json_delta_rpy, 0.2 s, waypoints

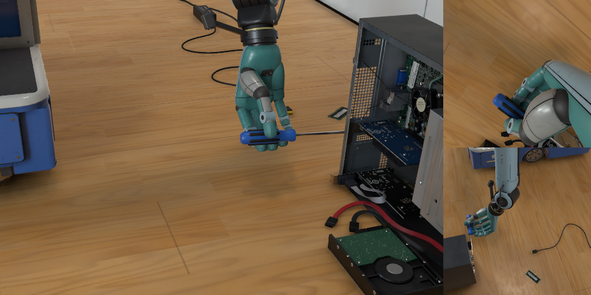R 427 618 96, 89 -2 -45, -45 -2 -89, 17, tips 18 39 148, 25 74 149, 5 74 149, -15 73 145, -33 72 130. Camera 1283 237 573, -83 29 -47, 32 95 3

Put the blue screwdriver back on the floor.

{"arm": {"position": {"x": 14.6, "y": 0.1, "z": -0.3}, "rotation": {"roll": 0.9, "pitch": 1.8, "yaw": 5.2}, "grip": 0.03, "thumb": {"thumb_x": -1.2, "thumb_y": 17.4, "thumb_z": -5.3}, "index": {"index_x": -0.6, "index_y": -10.9, "index_z": -3.3}, "middle": {"middle_x": -0.2, "middle_y": -6.5, "middle_z": -2.3}, "ring": {"ring_x": 0.2, "ring_y": -2.8, "ring_z": -0.9}, "little": {"little_x": 0.1, "little_y": 1.0, "little_z": 0.0}}}
